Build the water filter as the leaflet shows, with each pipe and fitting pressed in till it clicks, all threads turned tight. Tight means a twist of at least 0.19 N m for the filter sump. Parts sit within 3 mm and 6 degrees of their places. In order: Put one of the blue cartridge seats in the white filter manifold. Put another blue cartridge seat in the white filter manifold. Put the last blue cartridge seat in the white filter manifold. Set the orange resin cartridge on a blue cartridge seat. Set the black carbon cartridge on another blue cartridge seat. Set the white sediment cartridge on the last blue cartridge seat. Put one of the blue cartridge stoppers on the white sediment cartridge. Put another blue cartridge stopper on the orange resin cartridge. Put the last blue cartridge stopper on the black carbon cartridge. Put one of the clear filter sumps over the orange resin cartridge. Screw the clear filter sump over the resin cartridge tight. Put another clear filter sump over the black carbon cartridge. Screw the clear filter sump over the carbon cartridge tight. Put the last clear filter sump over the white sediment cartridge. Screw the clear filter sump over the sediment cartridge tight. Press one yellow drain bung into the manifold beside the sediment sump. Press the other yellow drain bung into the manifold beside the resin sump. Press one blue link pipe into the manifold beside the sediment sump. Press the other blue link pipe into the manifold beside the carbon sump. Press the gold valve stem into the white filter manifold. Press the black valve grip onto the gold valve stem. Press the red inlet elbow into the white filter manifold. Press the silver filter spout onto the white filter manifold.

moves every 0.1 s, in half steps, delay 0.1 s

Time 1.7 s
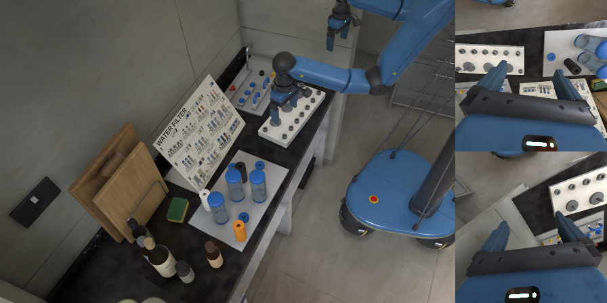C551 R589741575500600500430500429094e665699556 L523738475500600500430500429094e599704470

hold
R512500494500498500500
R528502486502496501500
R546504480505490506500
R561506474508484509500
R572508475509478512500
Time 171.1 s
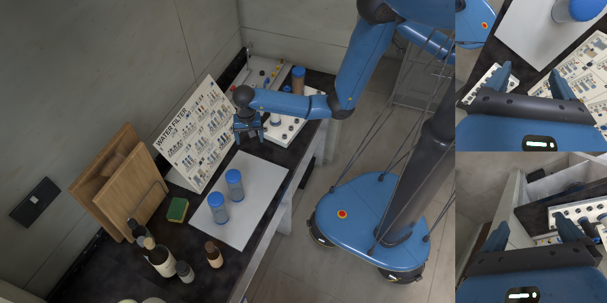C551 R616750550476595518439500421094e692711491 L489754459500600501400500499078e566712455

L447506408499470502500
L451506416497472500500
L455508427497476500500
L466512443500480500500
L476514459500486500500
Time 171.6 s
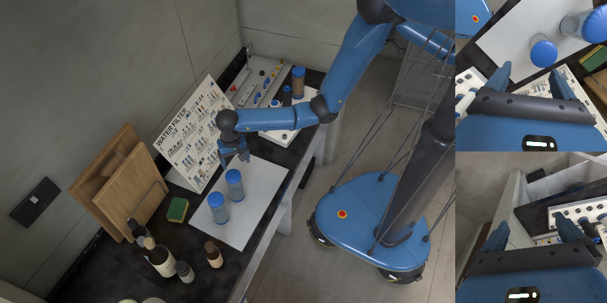C551 R616750549476595518439500421094e692711491 L474757433500600500405500470078e552708448

L487510477
L495506494499498502500
hold
hold
hold
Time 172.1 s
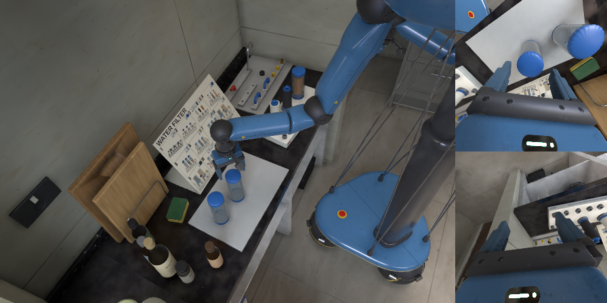C551 R616750549476595518439500421094e692711491 L471759428500600500407500464078e548707446

hold
L503508500
L506518499
L504526501
L502532501
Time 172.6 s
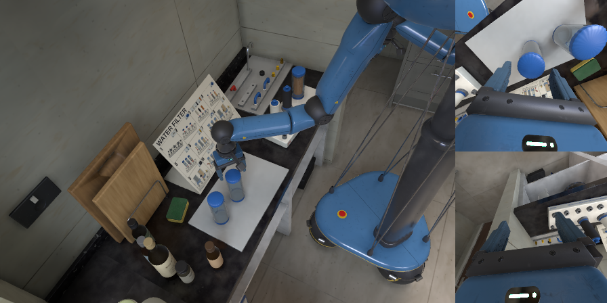C551 R616750549476595518439500421094e692711491 L471761428500600500407500464078e549707446

L500538500
L500542500
L500540500
L500534500
L500524500
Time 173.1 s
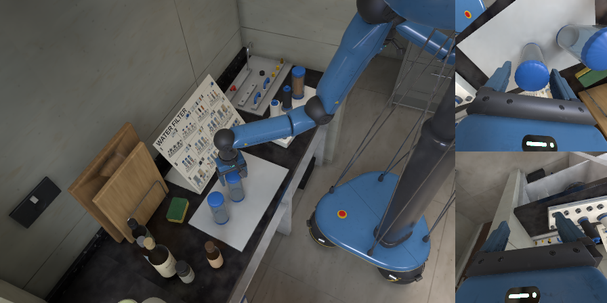C551 R616750550476595518439500421094e692711491 L471772428500600500407500464078e549707446

L500518500
hold
hold
L500500500500500500460
L500500500500500500460
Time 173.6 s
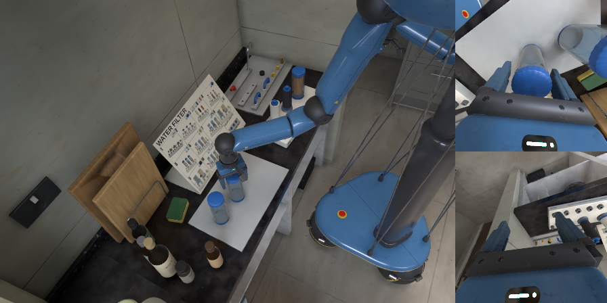C551 R616750550476595518439500421094e692711491 L471776428500600500407500464078e548707446

L500500500500500500460
hold
L501500498500500500460
L501498498500500500460
L500498500500500500490
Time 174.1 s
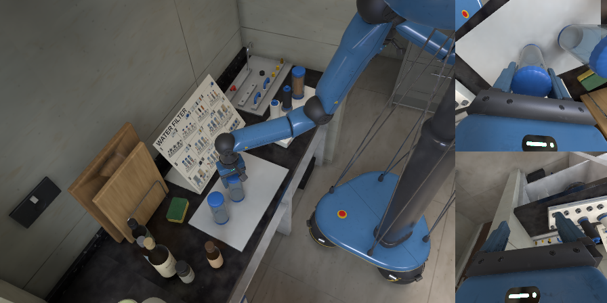C551 R616750550476595518439500421094e692711491 L471776428500600500407500464061e548707446

L500500500500500500490
L500500500500500500490
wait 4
L500486500
L500472503
L503464512
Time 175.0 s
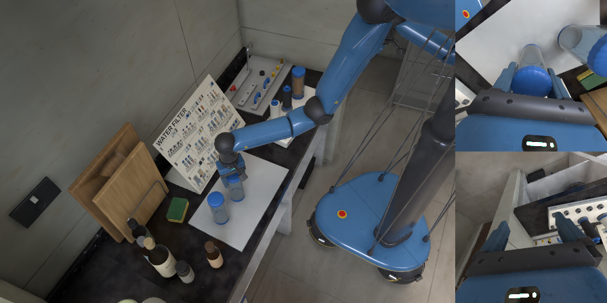C551 R616750549477595518439500421094e692711491 L471774428500600500407500464061e548707446

L508462526503498502500
L513458545506496502500
L519456563509496502500
L523454578510496503500
L525454588512494504500
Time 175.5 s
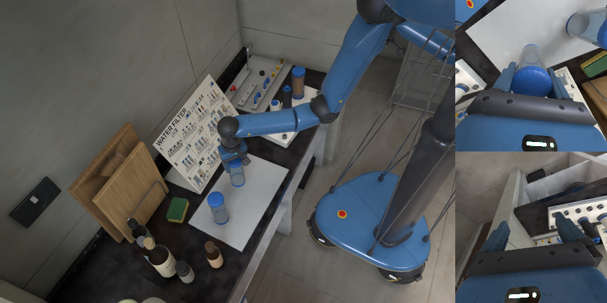C551 R616750549477595518439500421094e692711491 L475763439498600505408500461061e554709449

L527452592512494504500
L532452593512494504500
L533452594512494504500
L533454591509494505500
L537454589509494505500
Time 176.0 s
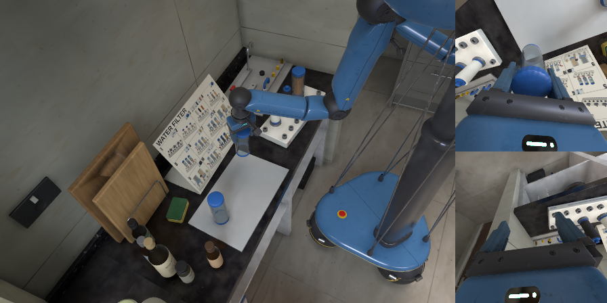C551 R616750550477595518439500421094e692711491 L483750465493599514410500456061e564712454

L540452589510494503500
L543452589509494502500
L545452586508494503500
L549454584508494503500
L556458581506494502500
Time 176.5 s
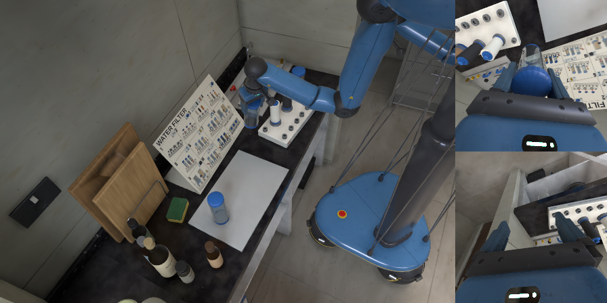C551 R616750550477595518439500421094e692711491 L495737488488597520413499451061e572713457

L561464578504494501500
L568468576504494501500
L574476575504494501500
L575482573504494501500
L576490572503494500500
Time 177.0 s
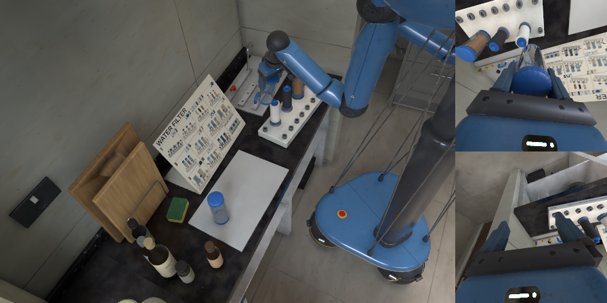C551 R616750550477595518439500421094e692711491 L513729509484596523416499445061e578713456

L577494570503494500500
L572498564503494500500
L565502556503496500500
L551508545502496501500
L537514534
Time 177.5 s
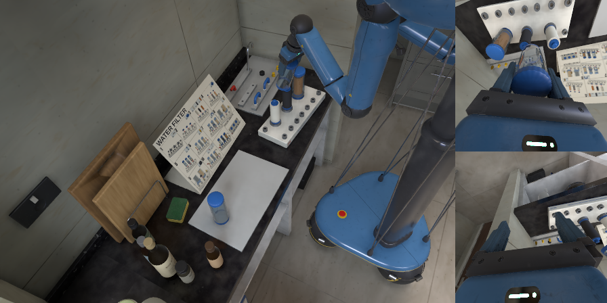C551 R616750550477595518439500421094e692711491 L532728526483596523419500441061e580713455

L519514518
L506508505501500498500
L500504500
hold
hold
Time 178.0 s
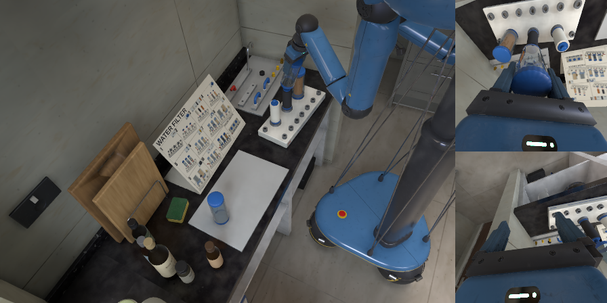C551 R616750550476595518439500421094e692711491 L536731529483596524420500440061e581713455

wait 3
L500506500502500501500
L499512502
L496518505498500499500
L496524505495500496500
L494536508492500494500
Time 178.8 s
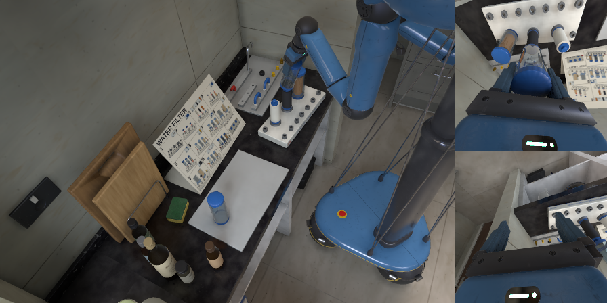C551 R616750549476595518439500421094e692711491 L536733530483596523420500440061e581713454

L491548511489500491500
L489554514486500492500
L488554516485500491500
L491556515484500488500
L490558513484500488500
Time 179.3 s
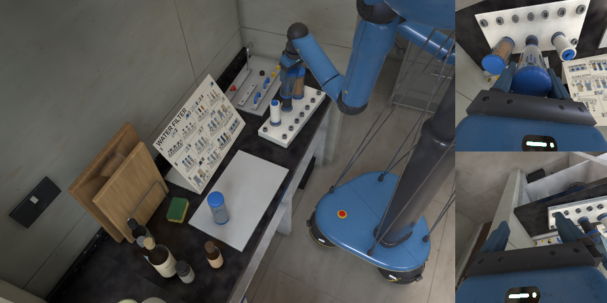C551 R616750550476595518439500421094e692711491 L533747533490599512420499440061e577713460

L493556509486500489500
L495550506489500491500
L498544503494500495500
L500536500
L501528498
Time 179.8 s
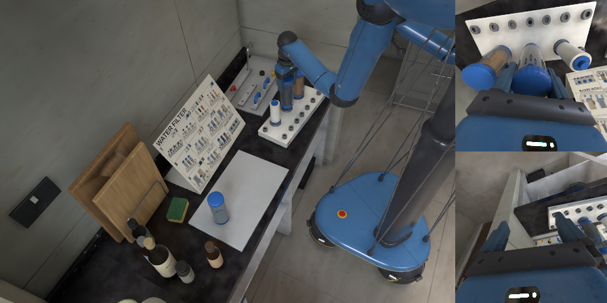C551 R616750550476595518439500421094e692711491 L531762536499600500420500440061e573712468

L501522498
L500512500
hold
hold
L502504501500542500500
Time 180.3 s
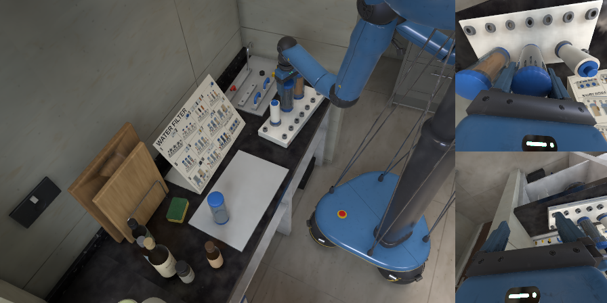C551 R616750549476595518439500421094e692711491 L531766535499600500420500440060e573712467

L502504501500582500500
L500504500500596500500
L500504500500598500500
L500504500500600500500
L500504500500600500500
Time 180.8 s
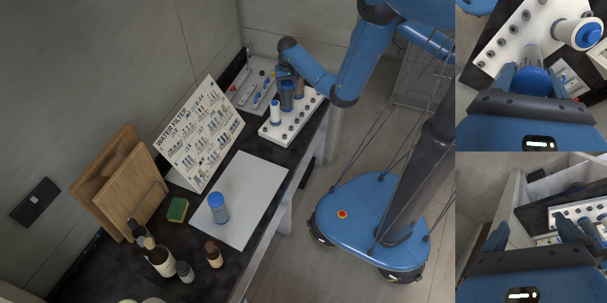C551 R616750549476595518439500421094e692711491 L531766536500600500400500503060e573712467

L500504500500598500500
L499504502500598500500
L497504500500598500500
L497502500500600500500
L497502500500600500500
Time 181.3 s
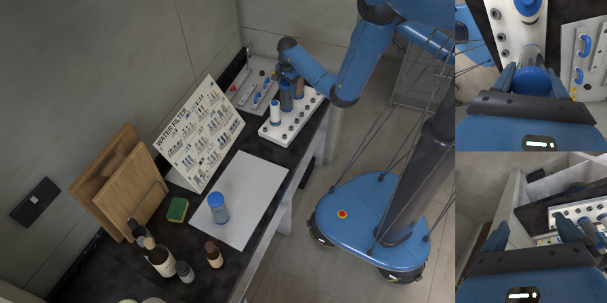C551 R617750549476595518439500421094e692711491 L532767535500600500442500582060e573712467

L496502502500598500500
L496502502500598500500
L498502503500600500500
L498502503500598500500
L496502505500592500500
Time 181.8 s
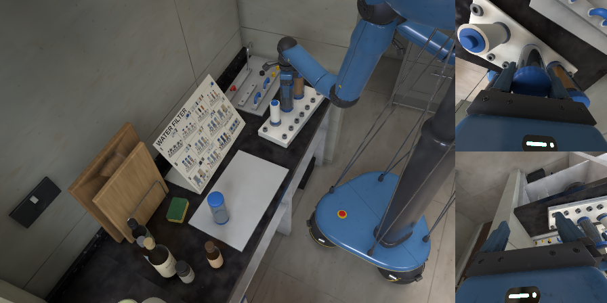C551 R617750549476595518439500421094e692711491 L532767535500600500531500595060e573712467

L496502505500558500500
hold
L496502505500504500500
hold
hold
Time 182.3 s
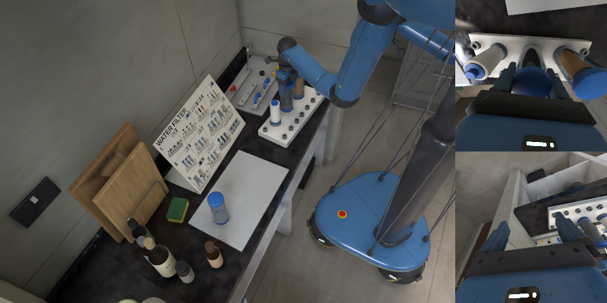C551 R617750549476595518439500421094e692711491 L532767535500600500569500573060e573712467

L496502505500500500511
hold
hold
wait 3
L500500500500494500500
L501498498500456500500
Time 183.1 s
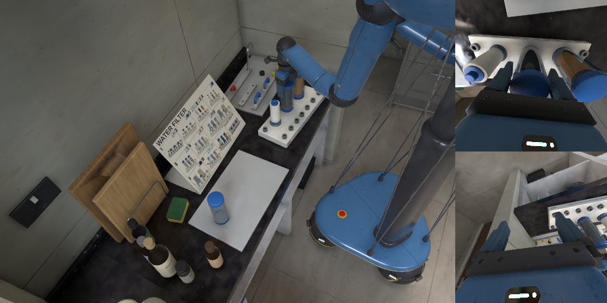C551 R616750550477595518439500421094e692711491 L531767536500600499568500573071e573712468

L503498500500414500500
L501498498500394500500
L500500500500392500500
L500500500500392500500
L500500500500392500500
